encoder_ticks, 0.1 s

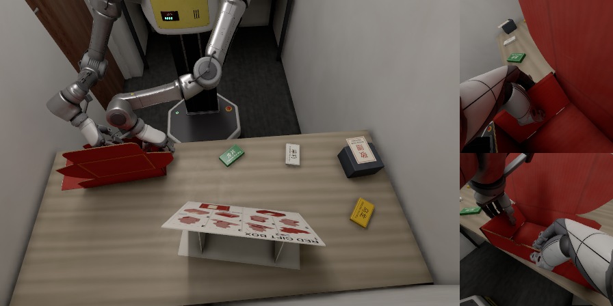R joints 5 33 4 116 63 -82 19, 526 -304 62, -19 53 -83, 97 22 -9, 0, tips 18 46 132, 23 60 134, 7 59 133, -11 58 130. L joints 64 -9 -69 61 37 -115 161, 605 -141 50, 15 -11 -98, -13 -99 9, 40, tips 14 -24 134, 24 -78 135, 6 -81 135, -11 -78 131. Torso joints 731. Base. Camera 1085 110 899, -48 4 -88, 9 100 -1
2103,2421,2092,3373,2767,1120,2267,0,18,46,132,23,60,134,7,59,133,-11,58,130,2781,1940,1263,2745,2473,734,3881,40,14,-24,134,24,-78,135,6,-81,135,-11,-78,131,731,0,0,2048

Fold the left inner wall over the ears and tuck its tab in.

2104,2421,2091,3371,2766,1119,2269,0,18,81,111,21,41,125,6,51,130,-11,53,128,2806,1930,1233,2700,2525,744,3873,33,14,-29,133,25,-77,134,6,-79,135,-11,-75,131,731,0,0,2048
